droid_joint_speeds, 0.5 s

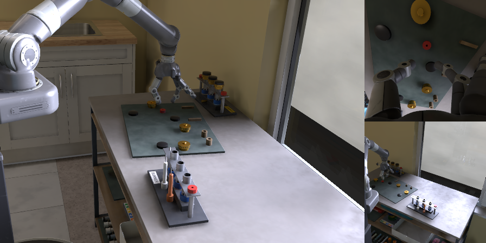R joints -26 58 -30 77 15 62 -17, 709 90 91, -1 -1 -100, 98 -19 0, 46, tips 0 -36 176, 30 125 157, 0 34 178, -30 125 157. Torso joints 816. Base. Camera -284 -1272 759, 57 71 -42, 80 -60 6

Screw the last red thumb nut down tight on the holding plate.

[0.00, 0.18, 0.06, -0.20, 0.00, 0.00, 0.04, 0.69, 0.000, 0.000, 0.000, 0.000, 0.000, 0.000, 0.000, 0.000, 0.000, 0.000, 0.000, 0.000, 0.000, 0.000, 0.000, 0.000]
